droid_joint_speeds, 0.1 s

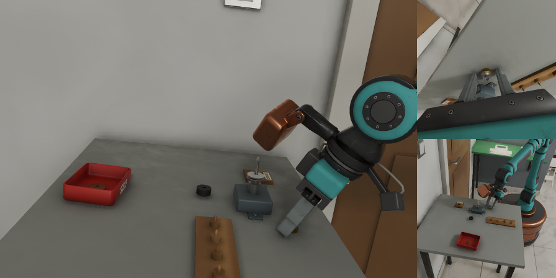R joints 46 1 110 0 43 0, 537 -485 16, 30 -31 -90, 71 70 0, 40. Camera 825 17 293, -25 -93 -27, -97 23 11

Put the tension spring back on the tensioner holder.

[0.00, 0.00, -0.01, 0.00, 0.01, -0.01, 1.00]
